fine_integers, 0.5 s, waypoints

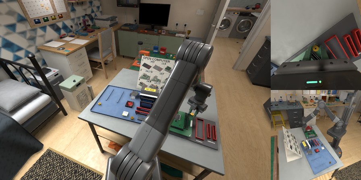R 452 -425 51, 0 0 -100, -83 -56 0, 28. Base. Camera -84 -5 744, 76 -2 -65, -3 -100 0
45162,-42483,5115,-27715,14753,-16,2762,0,0,0

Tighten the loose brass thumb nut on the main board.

45179,-42418,5113,-27479,15203,64,0,17,18,-1
